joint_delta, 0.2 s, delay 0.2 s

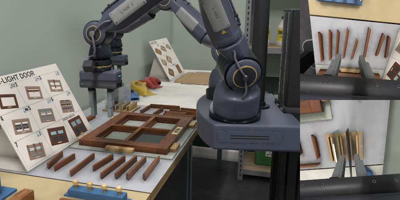R joints 11 45 -20 65 -5 64 80, 555 -432 145, 0 0 -100, 98 -21 0, 20. L joints 11 24 5 101 -27 56 -93, 452 291 181, -1 0 -100, 98 -21 -1, 40. Torso joints 571. Base. Camera 200 1331 460, 11 -97 -22, -99 -11 -1

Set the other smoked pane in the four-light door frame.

R501505500506500488501500 L500500500500500500500500
